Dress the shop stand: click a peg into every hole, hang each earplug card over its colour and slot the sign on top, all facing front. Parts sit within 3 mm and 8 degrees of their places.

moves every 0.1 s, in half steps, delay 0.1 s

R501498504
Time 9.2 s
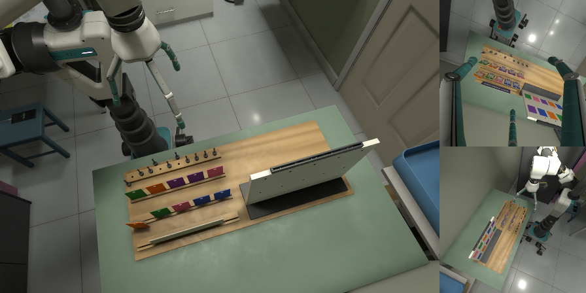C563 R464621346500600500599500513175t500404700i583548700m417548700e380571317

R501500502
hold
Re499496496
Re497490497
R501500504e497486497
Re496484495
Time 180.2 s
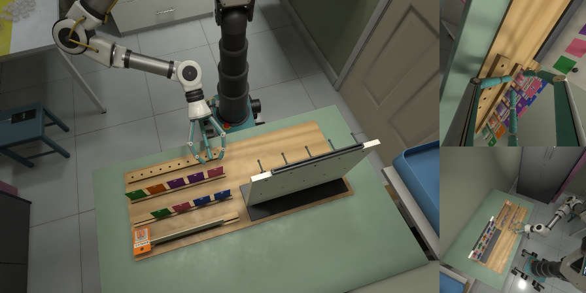C563 R489708346521567429518426436039t500491700i531518699m470517699e390635418

hold
R504502494e500494494
R507506484
R512512470
R514516463
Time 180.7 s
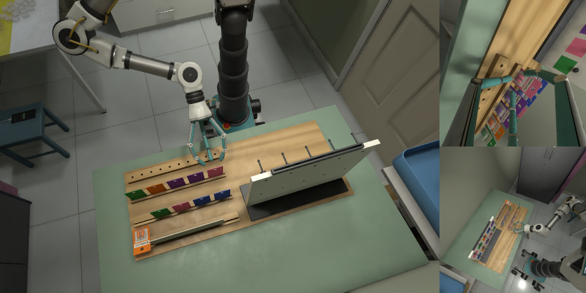C563 R489709343521567429518426436040t500491700i531518699m470517699e391636417

R514514463
R510510470
R508504482
hold
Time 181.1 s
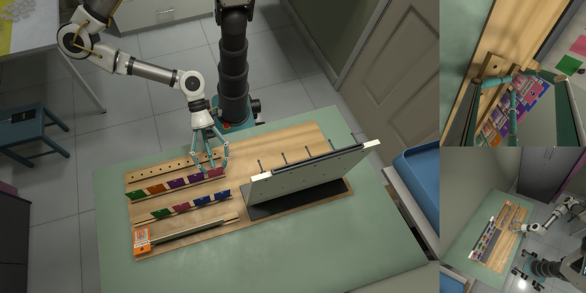C563 R491711337521567429518426436040t500491700i531518699m470517699e394637414

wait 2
Ri498499501m502499501
Ri499499501m501499501
Ri499499501m501499501
Ri498499500m502499500
Rm503499500
Ri497499500m503499500
Ri498499500m503498500
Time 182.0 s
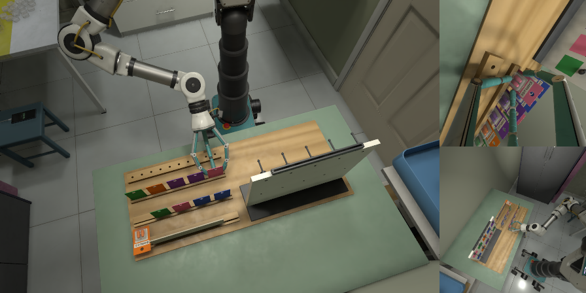C563 R491711337521567429518426436035t500491700i528516700m473516700e394637414

Ri498499500
Ri498498500m503498500
hold
Ri498499500m503498500
Ri498499500m503498500
Ri498499500
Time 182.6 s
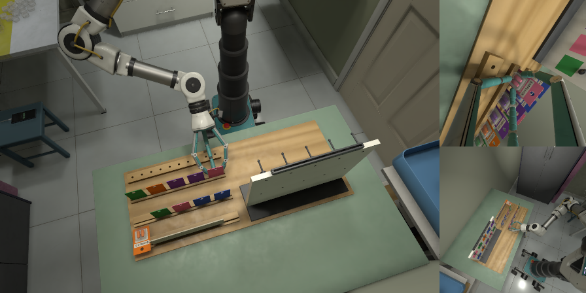C563 R491711337521567429518426436029t500491700i524514700m478513700e394637414

Ri498499500m503498500
R501492502i497499500m504498499
R501484502
R503468501m503499499
R503452501498500501500
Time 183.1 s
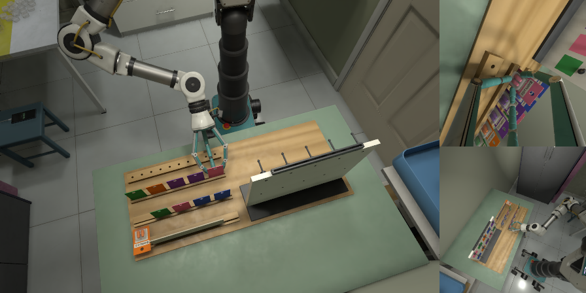C563 R491710337521567429518426436027t500491700i524513701m479511700e394637414

R514448503e491484493
R530460506496500500500m502500500e505496485
R558474506495500498500
R584486506493498498500
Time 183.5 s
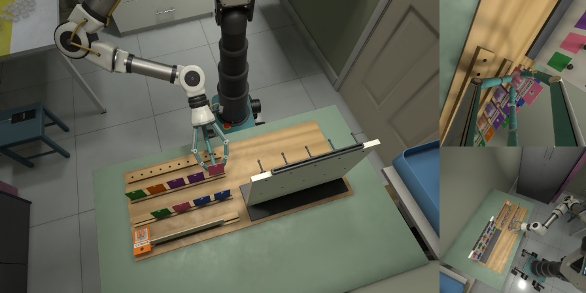C563 R494703337521566428518425437027t500491700i524513701m479511700e395636411

R605492507493498498500
R623494508491500499500e591566465
R630494510490500497500e602566465
R632492509490500497500e607562467
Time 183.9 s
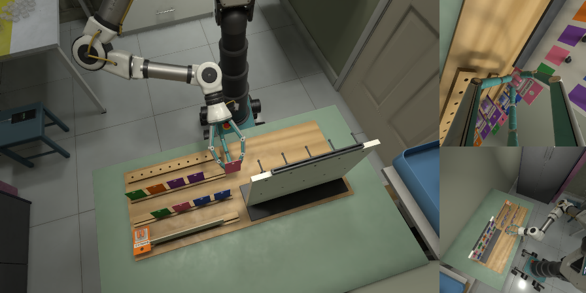C563 R511702338522563425518422440027t500491700i524513701m479511701e410647406

R619494510490500497500e600552475
R604494507
R578496498493498498500
R555496481
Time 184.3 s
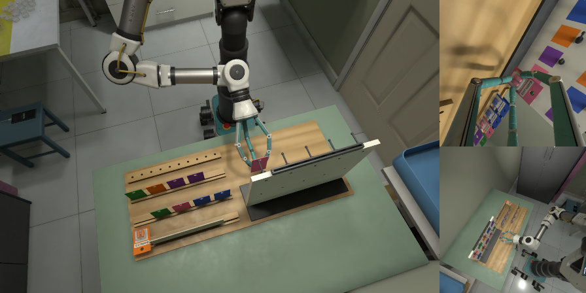C563 R531701339523559422517419444027t500491700i524513701m479511701e426656402

R533496468
R519496467
R510498475499500498500
hold
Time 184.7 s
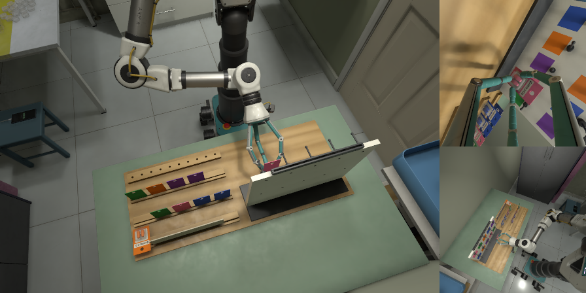C563 R537700334524557421517418445027t500491700i524513701m479511701e430656400

hold
hold
R501498502
hold
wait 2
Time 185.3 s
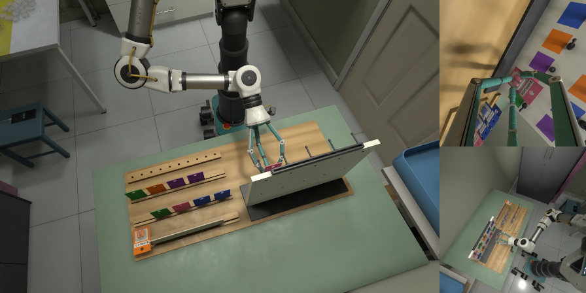C563 R537700333524557421516418446027t500491700i524513701m479511701e430656400

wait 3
R503498497498498501500
R505496490496496501500
R506496483e497488486
R507496480
R508496477
